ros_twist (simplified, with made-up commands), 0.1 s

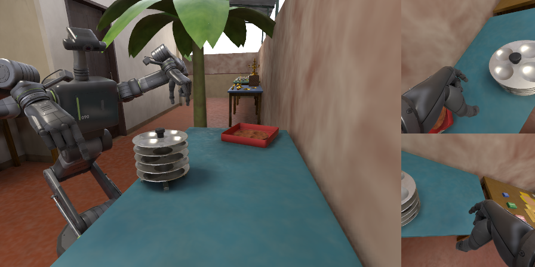R 590 -292 213, 0 21 -98, 100 0 0, 56, tips 15 -1 124, 15 95 125, 6 44 74, -10 40 66, -22 39 59. L 538 164 270, 0 0 -100, -100 1 0, 47, tips 15 -4 124, 15 -89 126, 7 -43 74, -10 -40 66, -21 -40 59. Base. Camera 1155 -502 407, -58 76 -30, 80 60 -3

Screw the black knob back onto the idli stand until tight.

finished: true
